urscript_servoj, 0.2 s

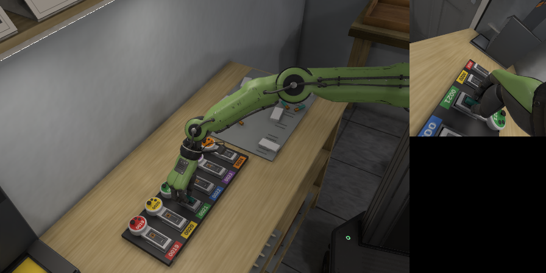R joints -56 89 38 39 105, 261 -775 51, -2 -1 -100, 94 -35 -2, 8, tips 15 32 125, 24 55 126, 7 57 125, -10 43 56. Torso joints 623. Base. Camera 844 -498 918, -68 -23 -70, -28 96 -5
servoj([-0.9719, 1.5485, 0.6705, 0.6776, 1.8311])
rq_move(233)
set_thumb([0.015, 0.032, 0.125])
set_index([0.024, 0.055, 0.126])
set_middle([0.007, 0.057, 0.125])
set_ring([-0.010, 0.043, 0.056])
set_torso([0.623])
set_base([0.000, 0.000, 0.0000])

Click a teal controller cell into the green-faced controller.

servoj([-0.9725, 1.5490, 0.6698, 0.6795, 1.8316])
rq_move(234)
set_thumb([0.015, 0.031, 0.125])
set_index([0.024, 0.056, 0.126])
set_base([0.000, 0.000, 0.0001])
